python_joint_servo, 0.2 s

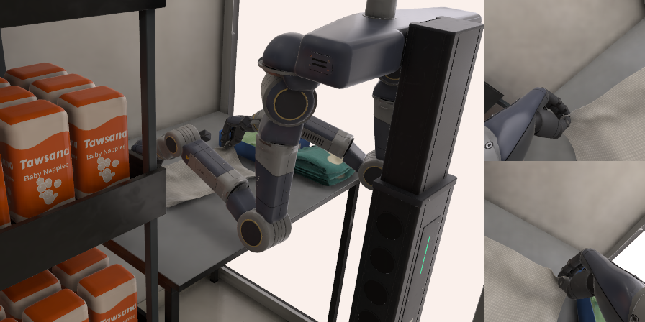R joints -23 4 0 103 -21 -53 34, 520 -70 869, 35 11 -93, 94 -8 34, 0, tips 16 45 122, 21 56 126, 4 53 125, -13 49 122, -27 51 109. L joints 46 8 -44 102 9 -50 -4, 547 208 867, 34 -2 -94, -94 6 -34, 0, tips 17 -45 122, 22 -56 125, 4 -55 124, -13 -51 122, -27 -53 109. Torso joints 594. Base. Camera -556 1014 1560, 61 -66 -44, -71 -70 6
right.servo_j([-0.397, 0.073, -0.007, 1.799, -0.373, -0.932, 0.589])
right.gripper.move(0.000)
right.move_thumb(0.016, 0.045, 0.122)
right.move_index(0.021, 0.056, 0.126)
right.move_middle(0.004, 0.053, 0.125)
right.move_ring(-0.013, 0.049, 0.122)
right.move_little(-0.027, 0.051, 0.109)
left.servo_j([0.794, 0.133, -0.776, 1.775, 0.164, -0.873, -0.074])
left.gripper.move(0.000)
left.move_thumb(0.017, -0.045, 0.122)
left.move_index(0.022, -0.056, 0.125)
left.move_middle(0.004, -0.055, 0.124)
left.move_ring(-0.013, -0.051, 0.122)
left.move_little(-0.027, -0.053, 0.109)
torso.move(0.594)
base.move(0.000, 0.000, 0.000)

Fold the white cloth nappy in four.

right.servo_j([-0.393, 0.091, -0.005, 1.780, -0.356, -0.954, 0.575])
right.move_thumb(0.018, 0.061, 0.115)
right.move_index(0.020, 0.042, 0.121)
right.move_middle(0.004, 0.049, 0.122)
left.servo_j([0.780, 0.160, -0.776, 1.749, 0.166, -0.890, -0.050])
left.move_thumb(0.017, -0.056, 0.117)
left.move_index(0.020, -0.045, 0.121)
left.move_middle(0.004, -0.051, 0.123)
